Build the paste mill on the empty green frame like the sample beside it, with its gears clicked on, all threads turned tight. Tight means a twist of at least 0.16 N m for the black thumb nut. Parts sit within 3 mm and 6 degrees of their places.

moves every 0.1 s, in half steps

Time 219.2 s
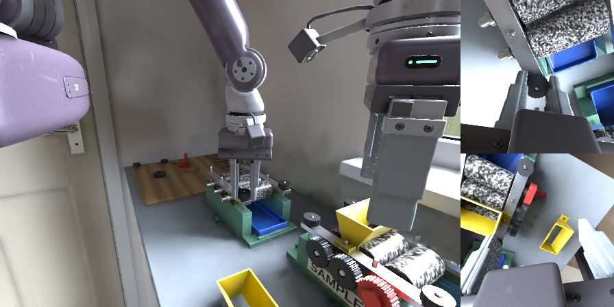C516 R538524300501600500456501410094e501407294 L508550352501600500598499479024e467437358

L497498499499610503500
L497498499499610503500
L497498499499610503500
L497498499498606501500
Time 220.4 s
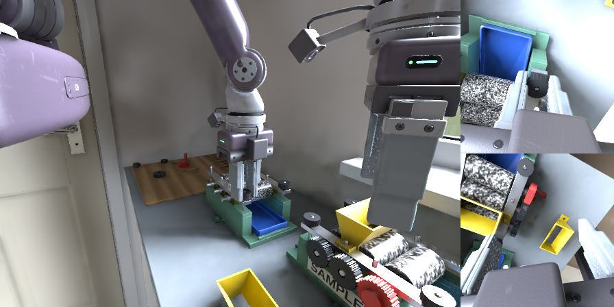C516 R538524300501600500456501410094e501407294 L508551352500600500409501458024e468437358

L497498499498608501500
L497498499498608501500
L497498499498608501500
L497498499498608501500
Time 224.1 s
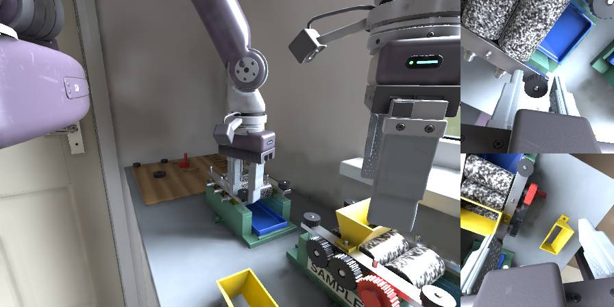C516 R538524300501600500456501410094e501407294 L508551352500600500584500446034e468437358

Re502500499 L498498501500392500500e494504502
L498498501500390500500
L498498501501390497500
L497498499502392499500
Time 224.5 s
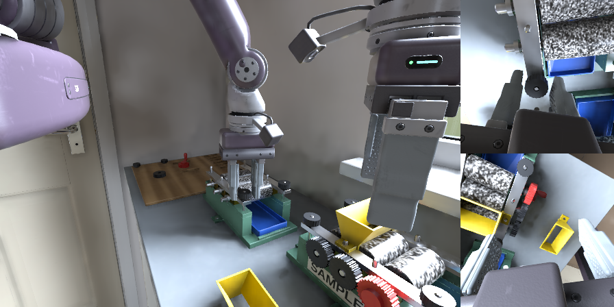C516 R538524300501600500456501410094e501407294 L508551352500600500596500526034e467437359

L497498499502394499500
L498498501502404499500
L497498502500420500500
L496498501500452500500
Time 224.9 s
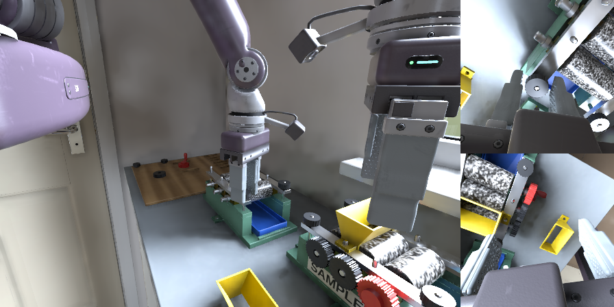C516 R538524300501600500456501410094e501407294 L508550352500600500555500584034e468437359

hold
hold
L498498501499502498479
hold
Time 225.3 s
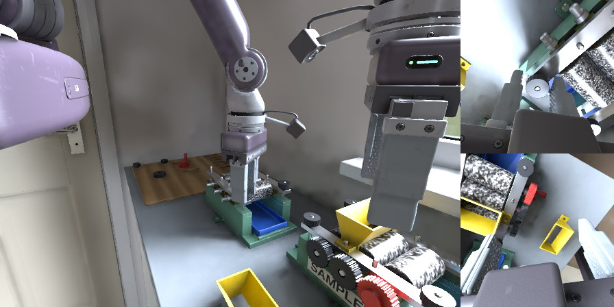C516 R538524300501600500456501410094e501407294 L508550352500600500549500587034e467437359

L498500501500500500500
hold
L497500499500506500500
L496500501500534500500
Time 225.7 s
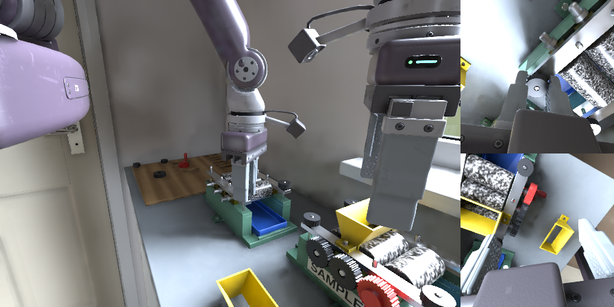C516 R538524300501600500456501410094e501407294 L508550352500600500550500586024e468437359

L496500501500568500500
L496500501500590500500
L496500501500604500500
L497498499500608500500
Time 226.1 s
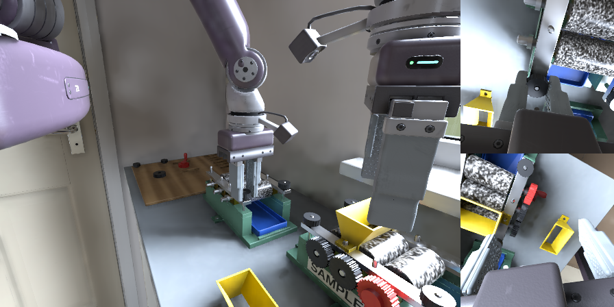C516 R538524300501600500456501410094e501407294 L508550352500600500592500540024e468437358

L497498499498608501500
L498498501498608501500
L498498501498610501500
L498498501498610501500
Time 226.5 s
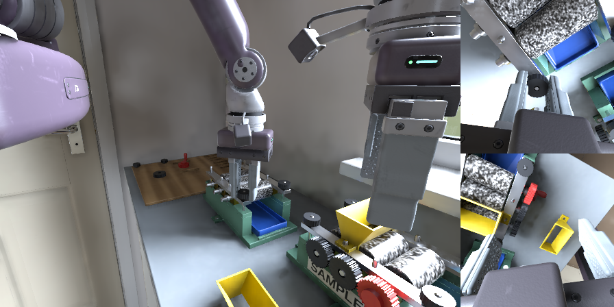C516 R537524300501600500456501410094e501407294 L508550352500600500591500459024e468437359

L498498501498610501500
L498498501500608500500
L498498501500606500500
L498498501500608500500
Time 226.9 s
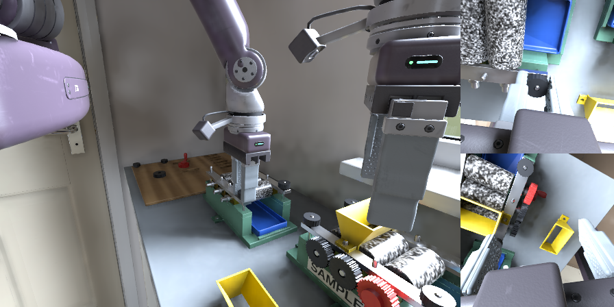C516 R538524300501600500456501410094e501407294 L508550352500600500532500405024e468437359

L498498501500610500500
L497498499498608501500
L497498499498608501500
L497498499498610501500
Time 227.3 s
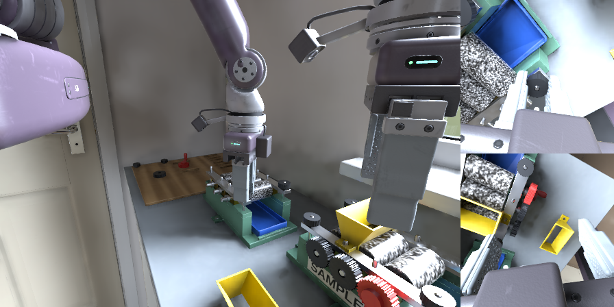C516 R538524300501600500456501410094e501407294 L508551352500600500451500413024e468437358

Re502500499 L497498499498608501500e496506501
L497498499498608501500
L497498499498608501500
L497498499498610501500
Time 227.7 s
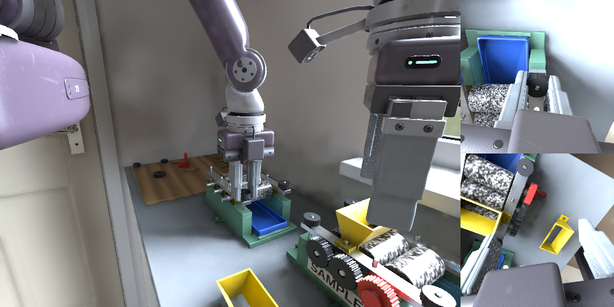C516 R537524300501600500456501410094e501407294 L508551352500600500402501478024e467437359

L497498499498608501500
L497498499498608501500
L497498499498608501500
L497498499498608501500
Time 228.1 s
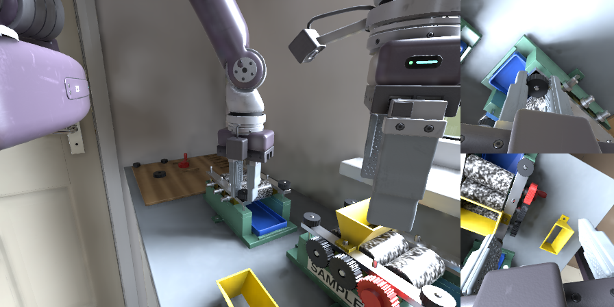C516 R538524300501600500456501410094e501407294 L508551352501600500417500556024e467437359

L497498499500608500500
L497498499500598500500
L497498499500580500510
L497498499500548500500
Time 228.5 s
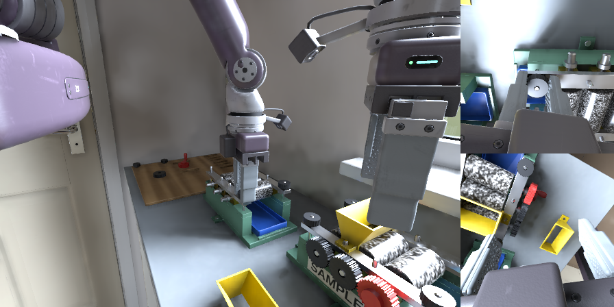C516 R538524300501600500456501410094e501407294 L508551352501600500476500597035e468437359

hold
hold
L497498502
hold
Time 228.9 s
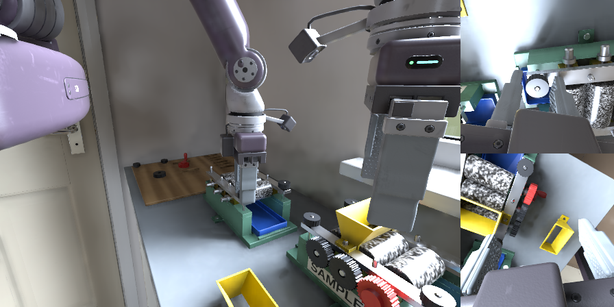C516 R538524300501600500456501410094e501407294 L508551352500600500483500599034e468437359

hold
hold
L497498499500468500500
L497498499500434500500
L497498502500414500500
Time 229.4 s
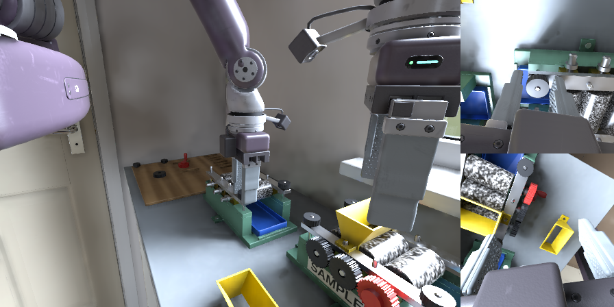C516 R538524300501600500456501410094e501407294 L508550351500600500459500591034e468437359

L497498502500406500500
L498498501500400500500
L497498499502398499500
L497498499502398499500
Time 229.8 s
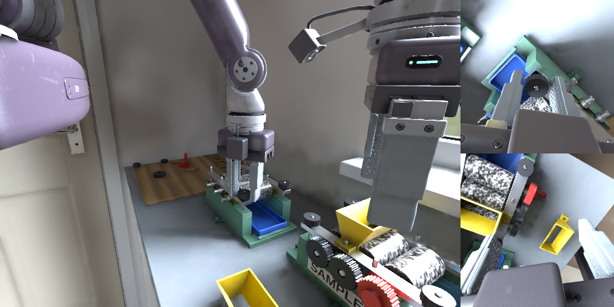C516 R538524300501600500456501410094e501407294 L508550352500600500408500539034e468437358

L498498501500400500500
L497498502500400500500
L497498502500400500500
L497498499500400500500
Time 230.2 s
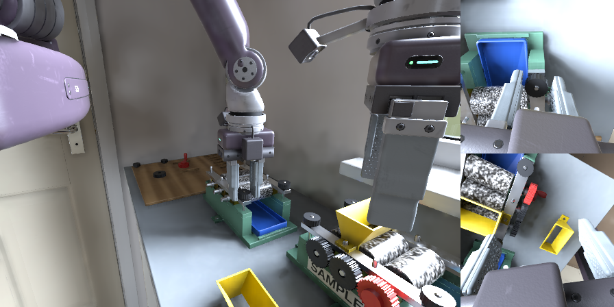C516 R538524300501600500456501410094e501407294 L508550352500600500407500464034e468437359

L497500499500400500500
L498500501500398500500
L498498501500400500500
L498498501502400499500
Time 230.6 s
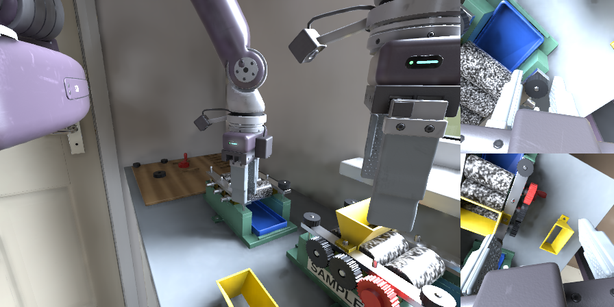C516 R538524300501600500456501410094e501407294 L508551352500600500450500413034e468437359

L496498501502400499500
Re502500499 L496498501500398500500e494506502
L498498501500398500500
L498498501500400500500
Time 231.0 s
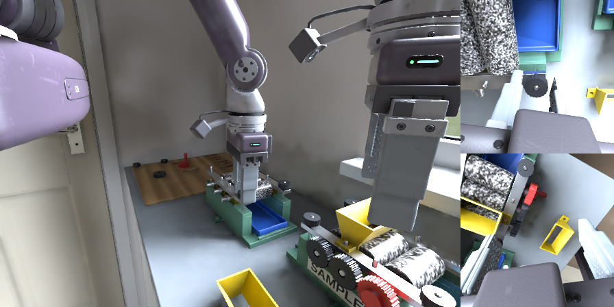C516 R538524300501600500456501410094e501407294 L508550352500600500534500406034e467437359

L497498499500400500500
L497498499500400500500
L497498502502400499500
L497498502502400499500
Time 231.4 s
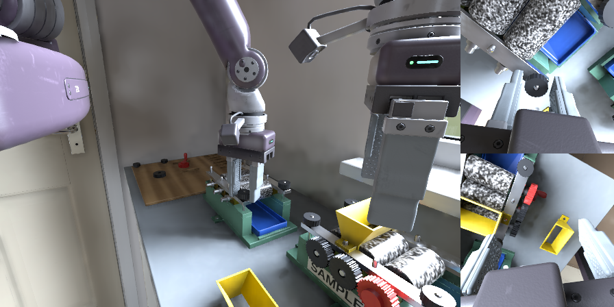C516 R538524300501600500456501410094e501407294 L508550352499600500590501456034e467437359

L497498499501400497500
L497500499500398500500
L498498501500398500500
L498498501502400499500
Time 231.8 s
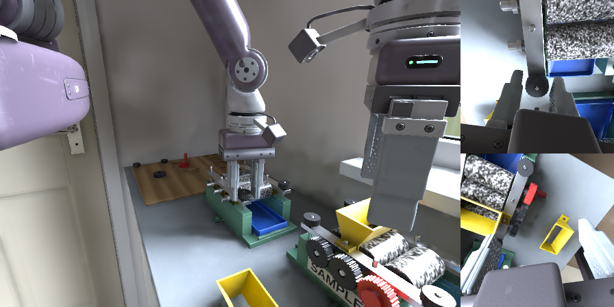C516 R538524300501600500456501410094e501407294 L508551352499600500595501531034e468437359

L497498502502400499500
L496498501500410500500
L497498499499424498500
L498498501502456499500
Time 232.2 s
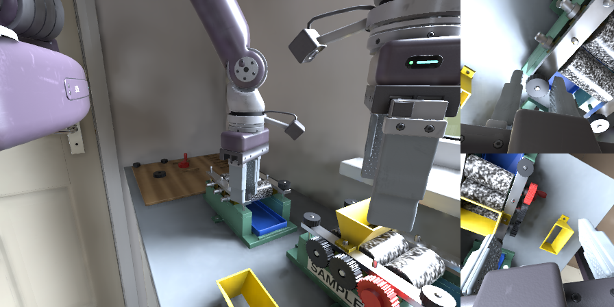C516 R538524300501600500456501410094e501407294 L508550352500600500554500584034e468437359

L498498501502486499500
L497498499500498500500
L496498501500500500479
hold
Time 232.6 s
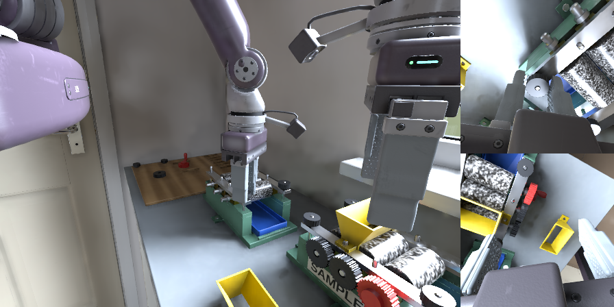C516 R538524300501600500456501410094e501407294 L508550352500600500548500588025e468437359

hold
hold
L496500501500506500500
L496500501500532500500
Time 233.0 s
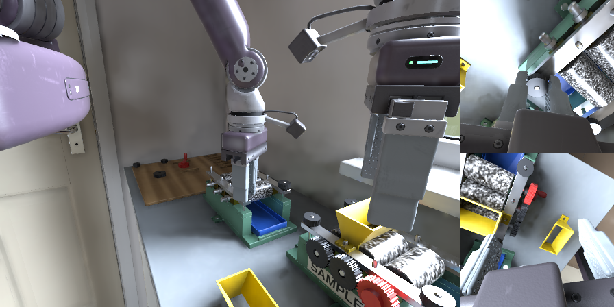C516 R538524300501600500456501410094e501407294 L508550352500600500553500585024e468437358

L497500499500562500500
L497500499498582501500
L496498501498594501500
L496498501498600501500
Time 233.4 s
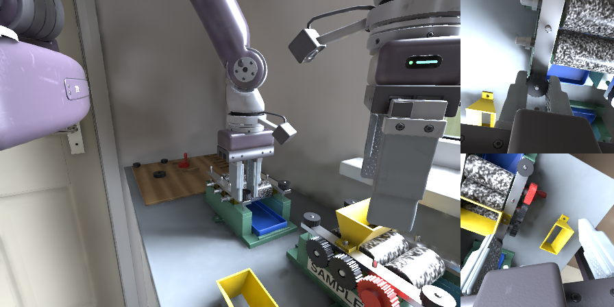C516 R538524300501600500456501410094e501407294 L508550352500600500589500546024e468437358

L497498499498600501500
L497498499498598501500
L498498501498600501500
L498498501498600501500
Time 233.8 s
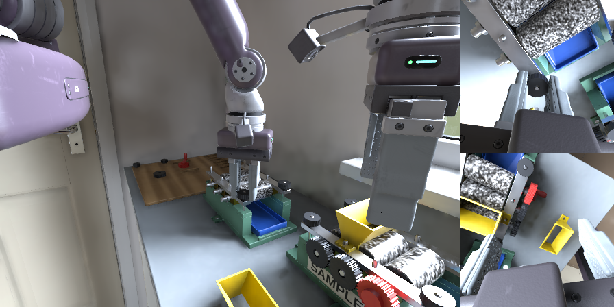C516 R537524300501600500456501410094e501407294 L508550352501600500593499463024e468437358

L498498501499600503500
L498498501499600503500
L498498501498600501500
L498498501500598500500
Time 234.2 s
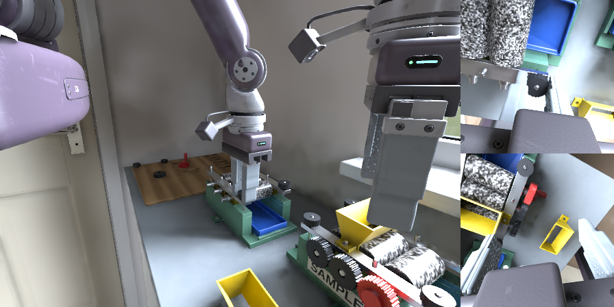C516 R538524300501600500456501410094e501407294 L508550352500600500550500413024e468437359

L498498501500598500500
L498498501500600500500
Re502500499 L498498501500600500500e496506501
L497498499498600501500
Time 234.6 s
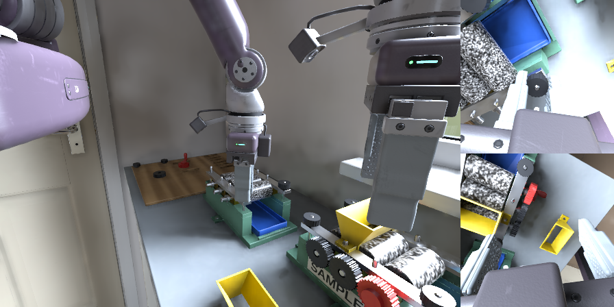C516 R537524300501600500456501410094e501407294 L508551352500600500468500405024e468437359

L497498499498600501500
L497498499498600501500
L497498499498598501500
L497498499498588501500
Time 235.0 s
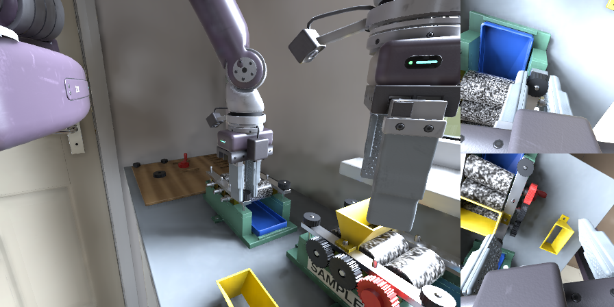C516 R538524300501600500456501410094e501407294 L508551352500600501412501452024e467437358

L497498499498576501500
L497498499498570501500
L497498499498564501500
L497498499498550501500
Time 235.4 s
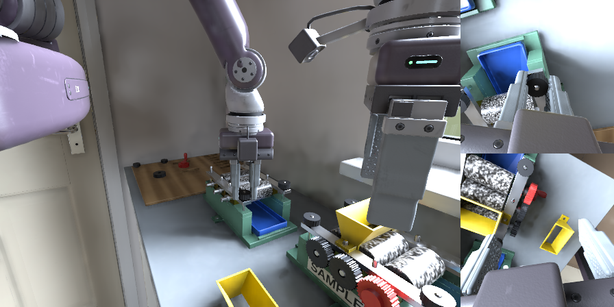C516 R538524300501600500456501410094e501407294 L508551352501600500400501501024e467437359

L497498499498536501500
L497498499500520500500
hold
hold
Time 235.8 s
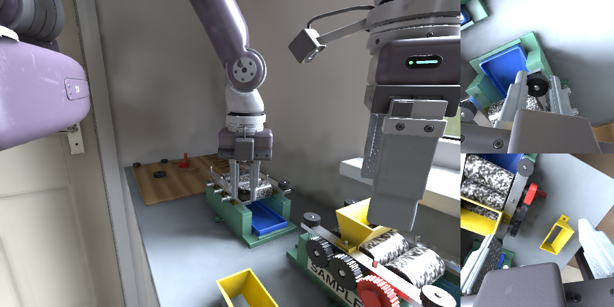C516 R538524300501600500456501410094e501407294 L508551352501600500401501513024e467437359

L497498499500502500510
hold
L497498499
hold
hold
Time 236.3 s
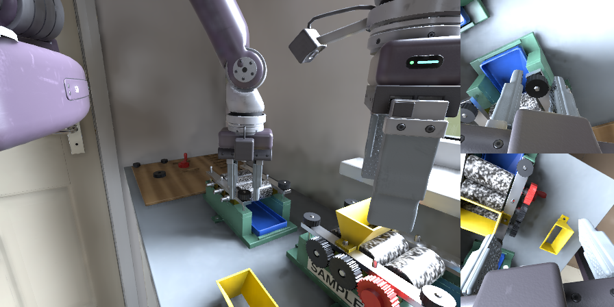C516 R538524300501600500456501410094e501407294 L508551352500600500401500514034e467437358

hold
L497496502
L497484499
L495470503500498500500
L487462516500492500500
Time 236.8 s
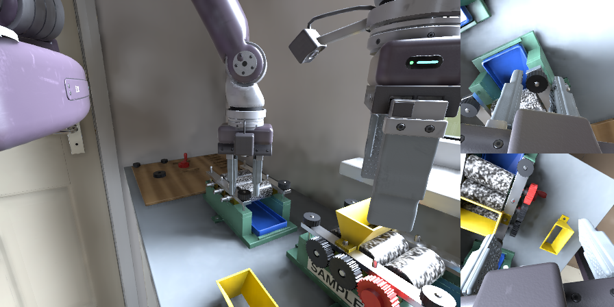C516 R538524300501600500456501410094e501407294 L508547352500600500401500513034e466434359

L478460531500482500500
L466476551500472500500
L458496563498466501500
L456506567499464503500
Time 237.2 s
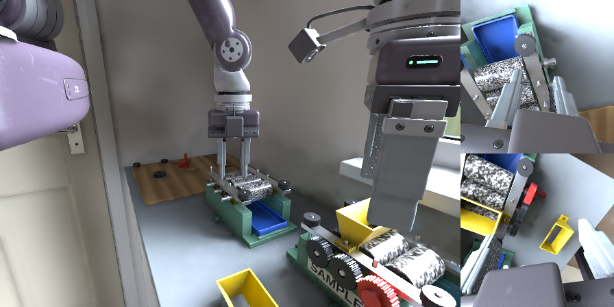C516 R537524300501600500456501410094e501407294 L503542360501600500400501497034e462428365

L456506567501464502505
L456506567502462499500
L456506567502462499500
L456508567501462502500
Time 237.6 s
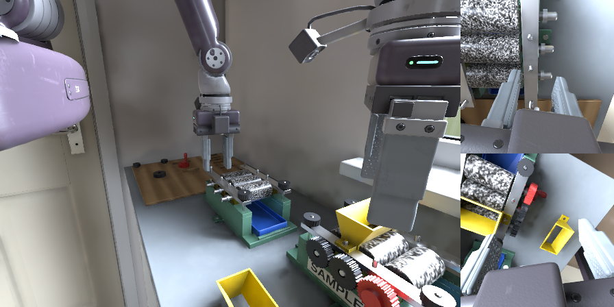C516 R538524300501600500456501410094e501407294 L492544377501600500406500466039e459426374

L454508568501462502500
L454508568503464501500
L456508567502464499500
L456506567500462500500
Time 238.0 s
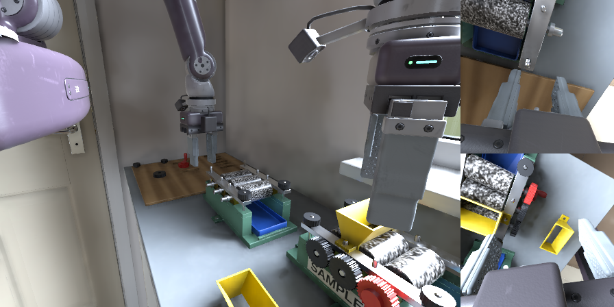C516 R538524300501600500456501410094e501407294 L483546392500600500419500441039e456425384

L456506567501462502500
L456508567503464501500
L456508567503464501500
L456508567501464502500
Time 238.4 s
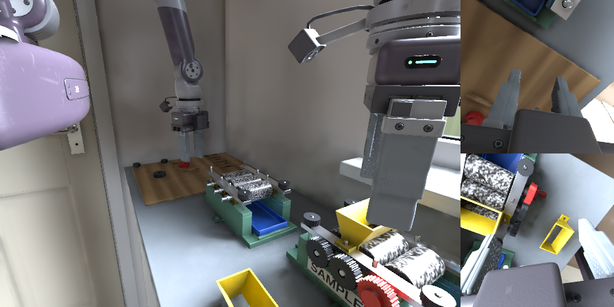C516 R538524300501600500456501410094e501407294 L474548405500600500436500423039e451426395

Re502500499 L456508567500462500500e470512546
L457508569502462499500
L457506566503464501500
L457506566501464502500
